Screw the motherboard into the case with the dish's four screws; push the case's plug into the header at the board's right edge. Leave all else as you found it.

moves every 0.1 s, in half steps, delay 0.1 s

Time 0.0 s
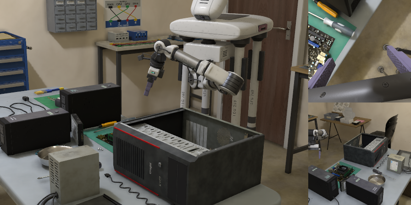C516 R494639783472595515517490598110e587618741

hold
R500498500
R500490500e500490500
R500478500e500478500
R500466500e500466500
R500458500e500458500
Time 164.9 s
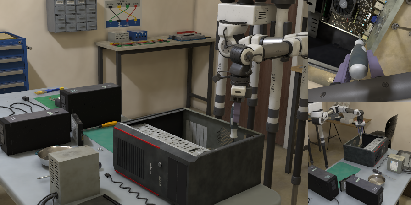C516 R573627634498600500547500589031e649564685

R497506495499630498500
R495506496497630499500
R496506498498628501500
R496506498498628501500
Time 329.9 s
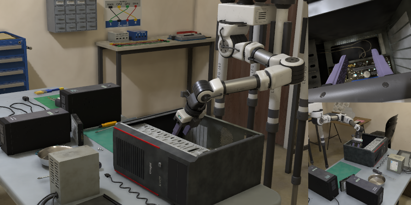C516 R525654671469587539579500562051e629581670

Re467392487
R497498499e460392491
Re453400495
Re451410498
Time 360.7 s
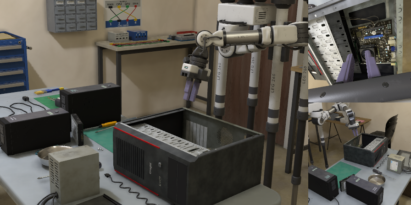C516 R533615662477595480575530559024e637554677

hold
hold
hold
hold
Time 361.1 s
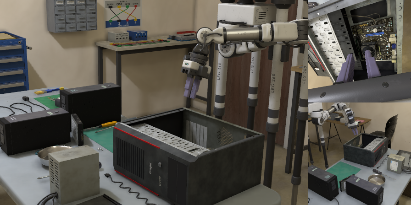C516 R533613662477595478575532558024e637552678

hold
hold
hold
hold
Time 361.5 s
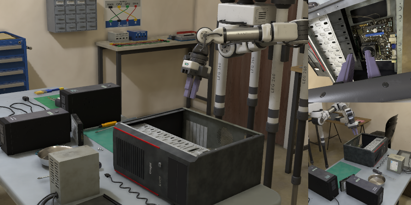C516 R533613662477595478575532558024e637552678

hold
hold
hold
hold
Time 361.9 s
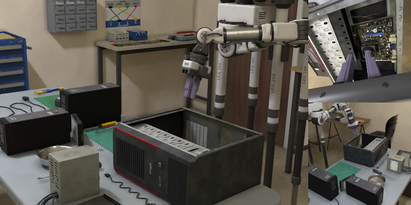C516 R533613662477595478575532558024e637552678

done
